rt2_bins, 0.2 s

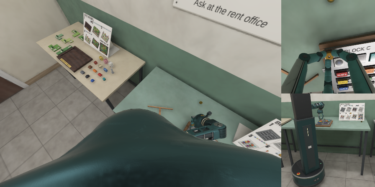R 197 -420 909, 0 0 -100, -100 -4 0, 17, tips 0 -14 151, 17 10 152, -14 8 151. Base. Head -7 62. Camera 96 -5 1706, 46 -6 -88, -12 -99 0

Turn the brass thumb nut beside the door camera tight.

0 128 128 128 128 128 124 212 128 128 129 127 128 127 128 128 128 128 128 128 128 128
